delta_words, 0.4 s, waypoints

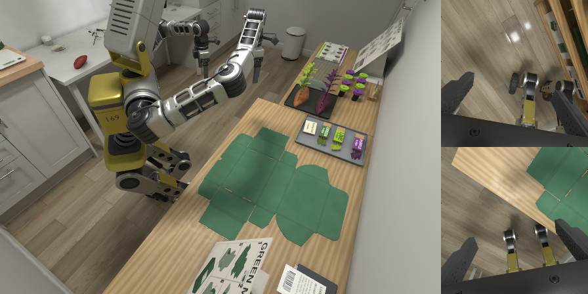R 127 498 860, 0 100 0, 29 0 -96, 110. L -85 610 1070, 0 100 0, 29 0 -96, 110. Base. Camera 1552, 1 75 66, 100 -1 0

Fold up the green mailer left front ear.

R right 0 L left 1 away 1 tipnear 1 B500500362
